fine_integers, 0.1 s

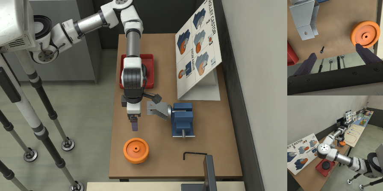R 532 -323 147, -1 0 -100, -26 -97 0, 110. Camera 425 -947 1150, 13 57 -81, 97 -26 -3
53154,-32337,14739,31143,-4113,-126,11000

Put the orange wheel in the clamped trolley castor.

51829,-37597,14639,31134,-4116,-125,11000
